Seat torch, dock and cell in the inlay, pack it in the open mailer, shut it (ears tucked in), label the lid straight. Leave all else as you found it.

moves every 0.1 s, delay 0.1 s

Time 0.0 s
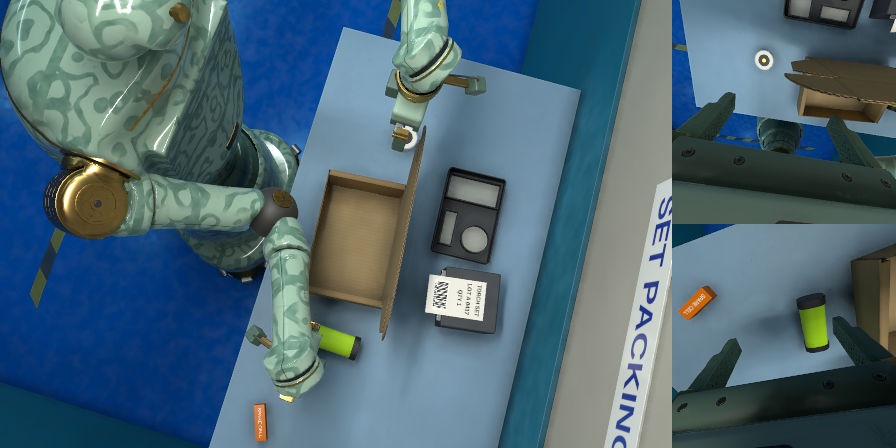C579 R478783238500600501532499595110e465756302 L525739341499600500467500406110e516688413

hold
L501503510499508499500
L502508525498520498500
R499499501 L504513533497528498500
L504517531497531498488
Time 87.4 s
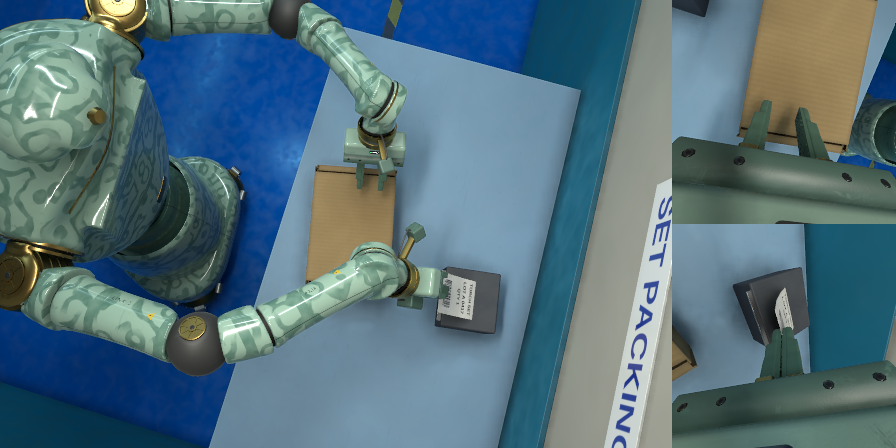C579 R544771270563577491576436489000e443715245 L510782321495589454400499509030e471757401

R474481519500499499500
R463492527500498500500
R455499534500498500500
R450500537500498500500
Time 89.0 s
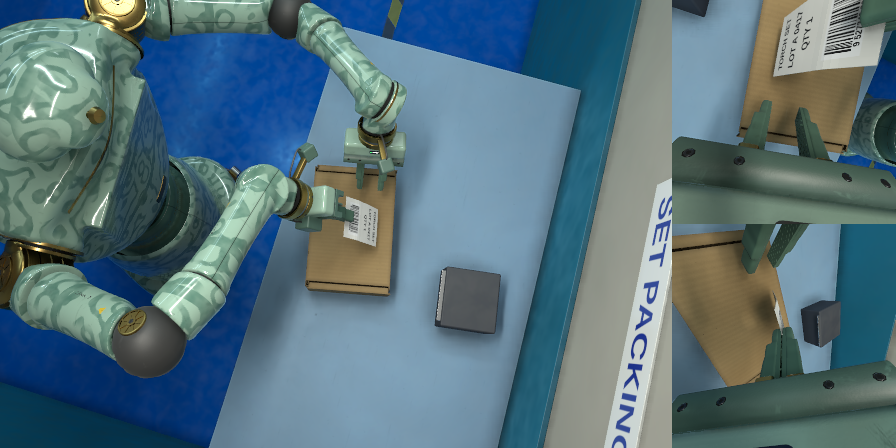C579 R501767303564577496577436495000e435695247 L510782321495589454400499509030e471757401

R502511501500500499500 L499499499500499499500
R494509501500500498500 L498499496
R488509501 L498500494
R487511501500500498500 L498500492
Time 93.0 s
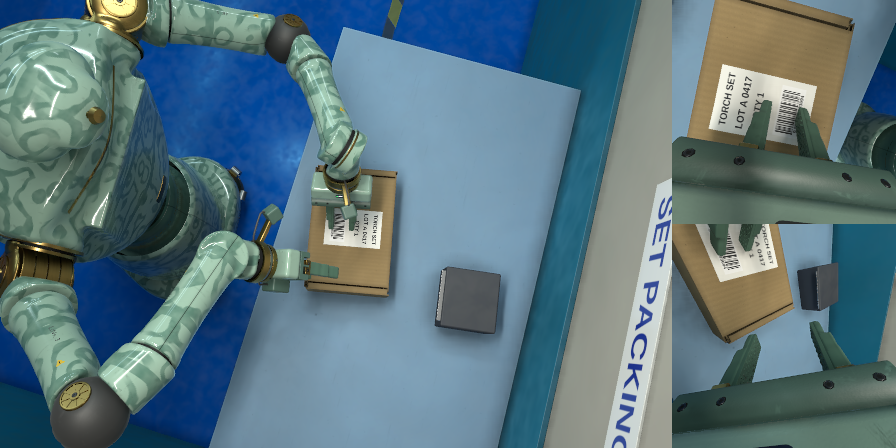C579 R488766277569572495572431495060e417691224 L496790303498589454400502508030e470763391

L501471516500500502500
L501465524
L501463528500501501530
L502462530
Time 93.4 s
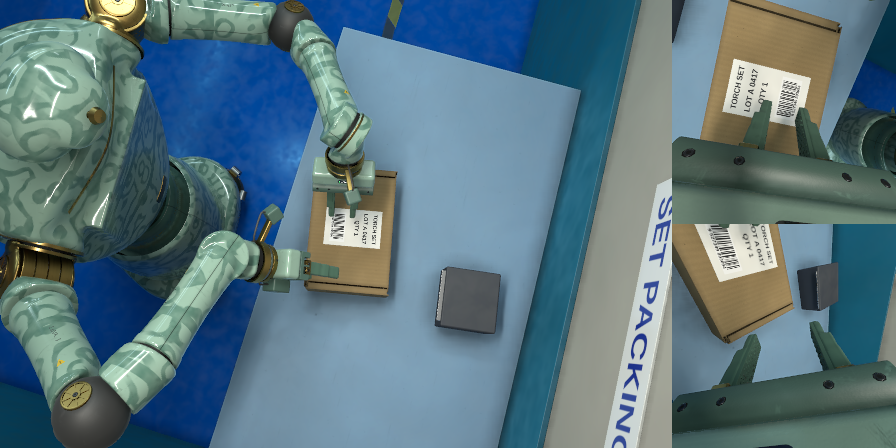C579 R488766277569572495572431495060e417691224 L496778310496588453400500508030e472755399

L502464529
L501477518
L500491507
hold
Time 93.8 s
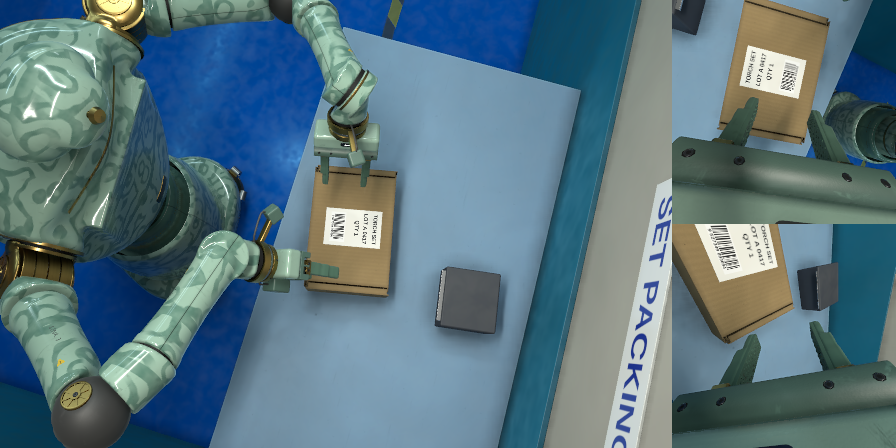C579 R488766277569572495572431495060e417691224 L497766320496588453400500509060e472748404

hold
hold
hold
hold
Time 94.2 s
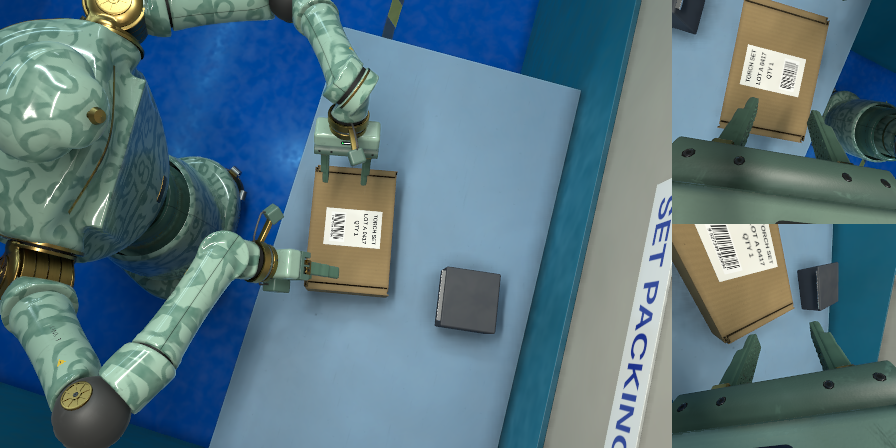C579 R488766277569572495572431495060e417691224 L497766320496588454400500509060e472748404

hold
hold
hold
hold
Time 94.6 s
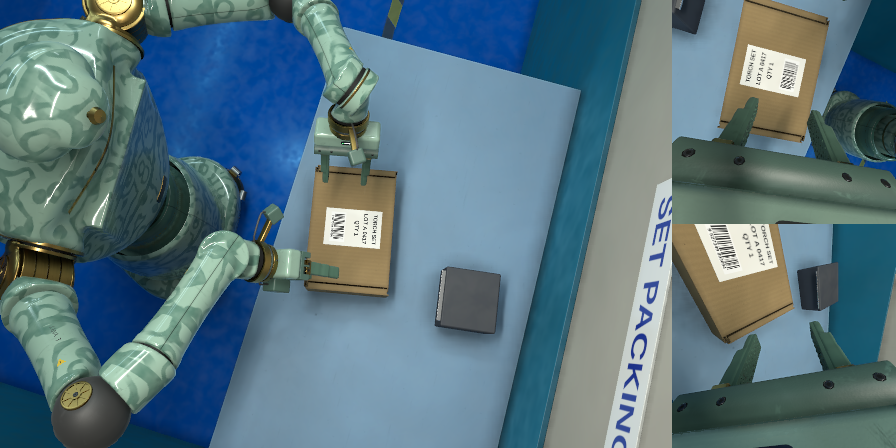C579 R488766277569572495572431495060e417691224 L497766320496588454400500509060e472748404

hold
hold
hold
hold
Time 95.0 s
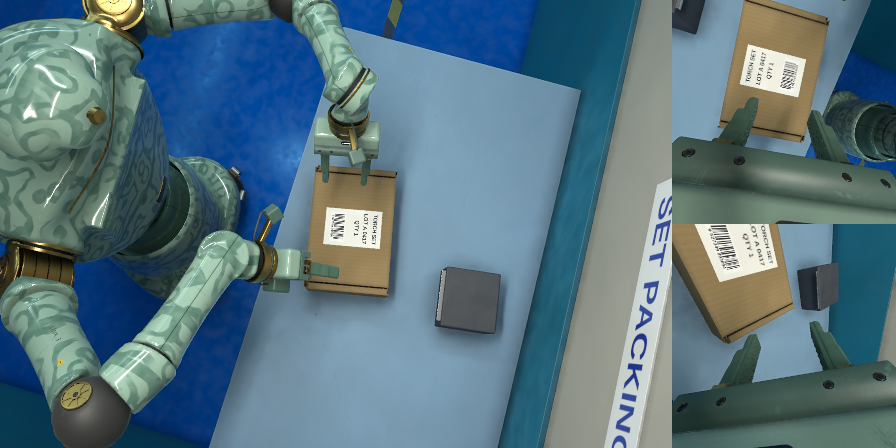C579 R488766277569572495572431495060e417691224 L497766320496588454400500509060e472748404

done
